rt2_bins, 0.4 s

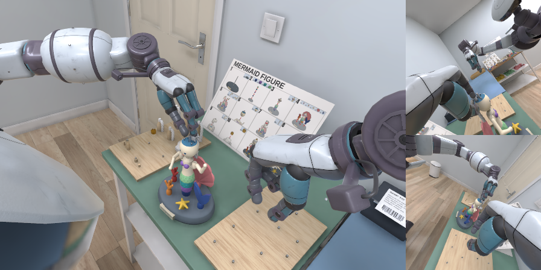R 517 -59 273, 0 0 -100, 18 98 0, 7, tips 21 39 153, 24 78 155, 9 54 93. L 574 215 240, 1 -56 -83, 0 83 -56, 8, tips 21 -38 153, 24 -79 155, 9 -54 93. Camera 239 -167 609, 57 56 -60, 74 -67 8

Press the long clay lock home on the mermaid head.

0 128 128 128 128 128 128 242 128 128 128 128 128 128 128 128 128 127 128 122 128 128 128 240 128 128 128 128 129 128 128 128 128
